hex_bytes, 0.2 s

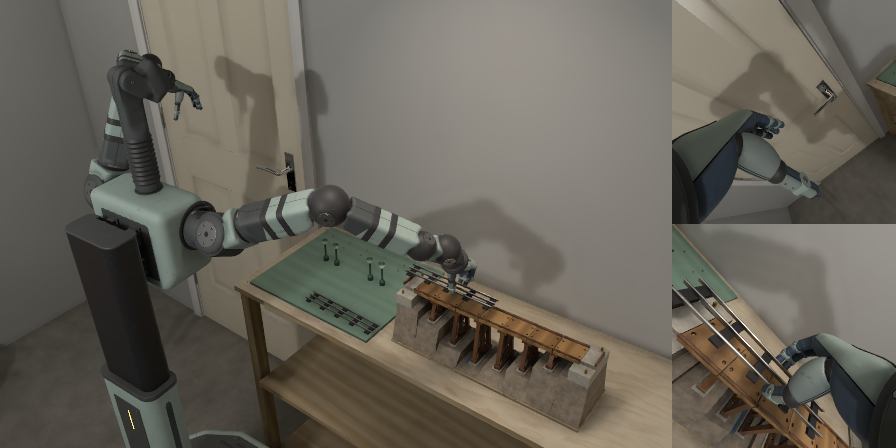R 246 1039 1368, -3 100 4, 65 -1 76, 31, tips 13 16 104, 20 60 105, 5 60 105, -9 35 47. L -511 783 1995, 0 100 0, -59 0 -80, 81, tips 13 10 103, 18 -89 104, 3 -89 105, -11 -90 102. Base. Camera 2092, -3 52 85, 100 6 0

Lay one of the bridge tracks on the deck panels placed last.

7C17F7857800800800CCF800800800800800800800800800800800800800800800800800800000800800800800800800800800800800800800800800800
